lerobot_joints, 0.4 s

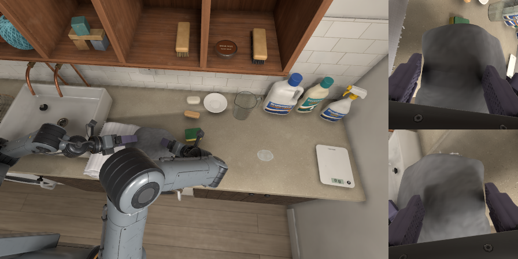R joints 146 6 137 120 71 12 1, 477 -304 261, 46 59 -66, -2 -74 -68, 80. L joints 76 18 -63 112 -72 -31 -2, 483 -112 259, 45 -61 -66, -1 -74 68, 80. Torso joints 465. Base. Camera 181 -427 1026, 44 4 -90, 8 -100 0
{"right_j1.pos": 145.6, "right_j2.pos": 6.1, "right_j3.pos": 137.2, "right_j4.pos": 120.0, "right_j5.pos": 70.8, "right_j6.pos": 12.0, "right_j7.pos": 1.1, "right_grip.pos": 85, "left_j1.pos": 76.2, "left_j2.pos": 18.0, "left_j3.pos": -62.9, "left_j4.pos": 112.1, "left_j5.pos": -72.1, "left_j6.pos": -30.7, "left_j7.pos": -2.1, "left_grip.pos": 85, "t1.pos": 464.9, "forward.pos": 0.0, "left.pos": 0.0, "turn_left.pos": 0.0}

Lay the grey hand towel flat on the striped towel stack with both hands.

{"right_j1.pos": 145.4, "right_j2.pos": 6.3, "right_j3.pos": 138.0, "right_j4.pos": 120.1, "right_j5.pos": 71.3, "right_j6.pos": 11.9, "right_j7.pos": 1.4, "right_grip.pos": 82, "left_j1.pos": 75.7, "left_j2.pos": 17.8, "left_j3.pos": -62.8, "left_j4.pos": 112.2, "left_j5.pos": -70.8, "left_j6.pos": -30.8, "left_j7.pos": -2.6, "left_grip.pos": 82, "t1.pos": 465.0, "forward.pos": -0.9, "left.pos": 8.7, "turn_left.pos": 0.0}
